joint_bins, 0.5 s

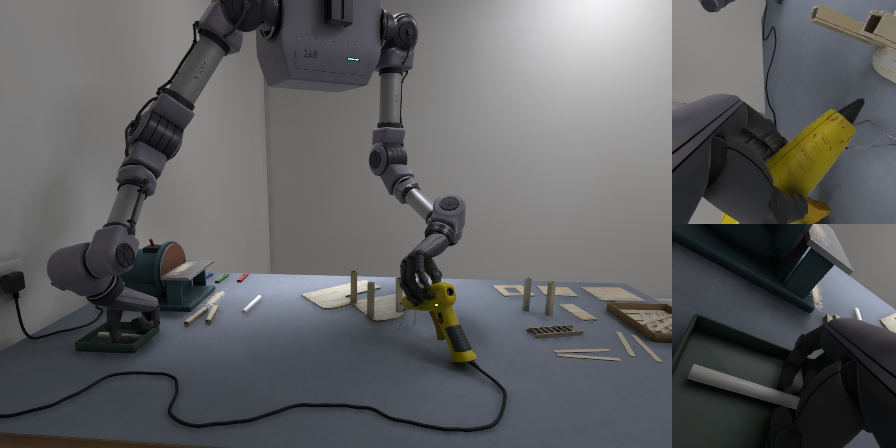R joints -12 34 55 62 -84 -157, 98 -498 2, 0 0 -100, -58 82 0, 9, tips 16 30 108, 22 63 109, 5 44 74, -11 40 66, -27 37 60. L joints -6 -2 69 -120 55 32, 400 38 91, 57 -18 -80, 22 97 -7, 30, tips 15 -24 124, 22 -68 126, 5 -68 125, -13 -67 122, -32 -65 109. Torso joints 639. Base. Camera 980 -514 400, -85 49 -19, 50 87 0

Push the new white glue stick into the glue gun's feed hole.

76 151 207 178 150 205 28 128 128 129 128 129 128 128 128 128 128 128 128 128 128 128 128 128 128 128 128 128 38 128 128 128 128 128 128 128 128 128 128 128 128 128 128 128 128 128 128 128
